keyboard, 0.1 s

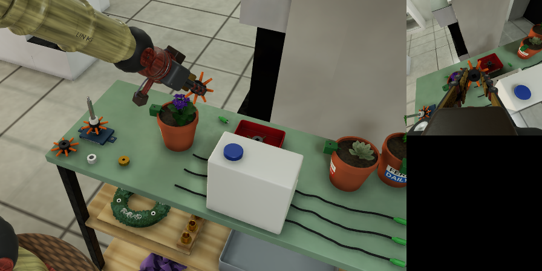R -15 600 777, 40 72 56, 75 10 -66, 32. Base. Camera 914, 1 70 71, 100 -1 0

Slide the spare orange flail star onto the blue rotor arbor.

> a21 f4 w10 i1 q1 j2 x5
